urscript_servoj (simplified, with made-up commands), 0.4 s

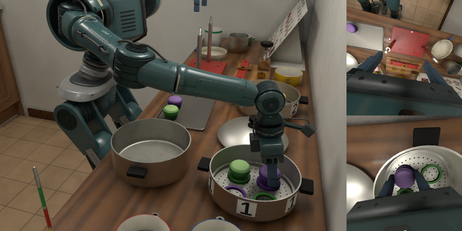R joints 81 38 -92 51 -91 70 3, 630 -348 34, 16 3 -99, 19 -98 0, 51. L joints -8 115 38 130 -53 94 -128, 282 281 298, 0 0 -100, 0 100 0, 110. Torso joints 380. Base. Camera 601 -1021 552, -27 83 -49, 95 32 0
right: servoj([1.4125, 0.6560, -1.6059, 0.8849, -1.5964, 1.2239, 0.0462])
right: rq_move(136)
left: servoj([-0.1420, 1.9992, 0.6687, 2.2726, -0.9207, 1.6466, -2.2373])
left: rq_move(0)
set_torso([0.380])
set_base([0.000, 0.000, 0.0000])

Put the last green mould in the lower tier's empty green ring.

right: servoj([1.4069, 0.6515, -1.6060, 0.8766, -1.5956, 1.2199, 0.0417])
right: rq_move(110)
